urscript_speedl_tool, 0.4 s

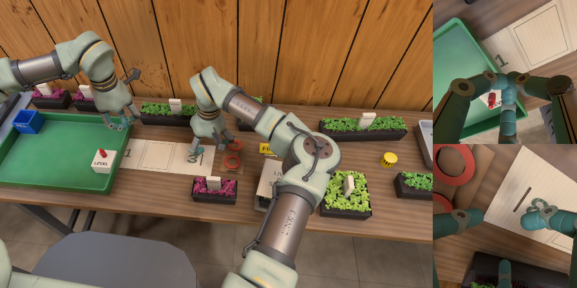R -64 714 502, -9 100 1, -98 -9 15, 74, tips 0 -34 137, 24 13 132, -64 37 147. L -291 633 530, 0 100 0, 99 0 -12, 0, tips 0 9 143, 3 0 142, -7 1 141. Base. Camera 759, -4 82 58, 100 5 0

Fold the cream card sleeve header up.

speedl(in_tool([-0.001, -0.005, 0.055, -0.02, -0.02, -0.02]), a=5) # right
rq_move(139) # right
set_thumb([0.000, 0.000, -0.002]) # right
set_index([0.000, 0.000, 0.000]) # right
set_middle([0.028, -0.017, -0.001]) # right
speedl(in_tool([0.000, 0.000, 0.000, 0.00, 0.00, 0.00]), a=5) # left
rq_move(255) # left
set_thumb([0.000, 0.059, 0.038]) # left
set_index([0.068, -0.036, 0.067]) # left
set_middle([-0.068, -0.037, 0.063]) # left
set_base([0.000, 0.000, 0.000])
